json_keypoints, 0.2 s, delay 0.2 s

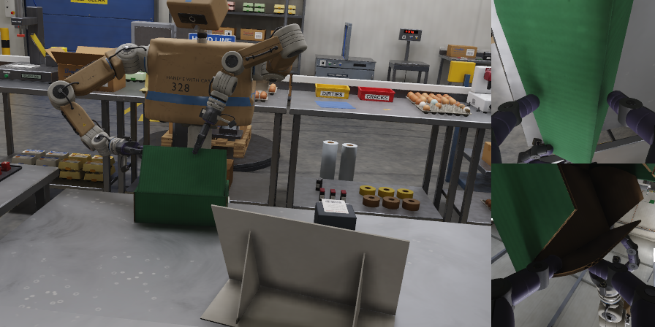R 388 -105 197, 49 87 9, -86 50 -13, 23, tips 0 -19 146, 0 21 147. L 403 47 221, 24 -33 -91, 97 7 24, 64, tips 0 40 146, 0 -40 146. Base. Camera 2029 283 693, -95 -4 -30, -6 100 6
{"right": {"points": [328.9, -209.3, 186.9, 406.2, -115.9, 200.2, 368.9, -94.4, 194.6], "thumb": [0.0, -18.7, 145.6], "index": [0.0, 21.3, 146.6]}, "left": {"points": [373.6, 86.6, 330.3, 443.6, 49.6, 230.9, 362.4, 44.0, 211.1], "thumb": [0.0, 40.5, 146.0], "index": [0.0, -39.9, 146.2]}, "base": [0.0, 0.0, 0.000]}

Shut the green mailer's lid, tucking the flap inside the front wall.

{"right": {"points": [328.2, -209.5, 187.3, 397.9, -111.8, 199.1, 377.3, -99.7, 195.7], "thumb": [0.0, -10.7, 142.6], "index": [0.0, 7.7, 142.1]}, "left": {"points": [376.9, 82.2, 317.2, 447.4, 45.1, 218.0, 365.8, 39.4, 197.9], "thumb": [0.0, 40.5, 145.7], "index": [0.0, -39.9, 146.1]}}
